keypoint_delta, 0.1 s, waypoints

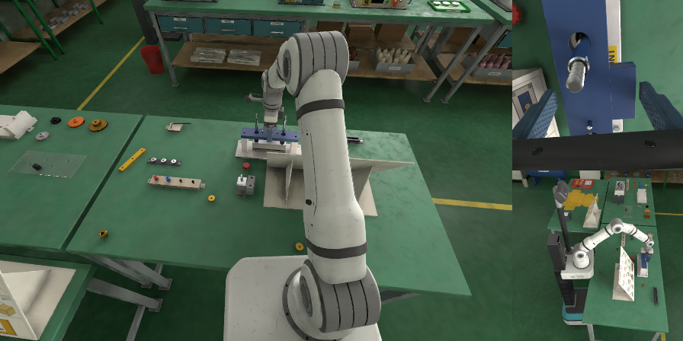R 58 645 682, 0 100 0, 10 0 99, 87. Base. Head -2 53. Camera 764, 0 80 60, 100 0 0

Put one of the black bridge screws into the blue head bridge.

R499449499500500501498499501 B500500500 E505501
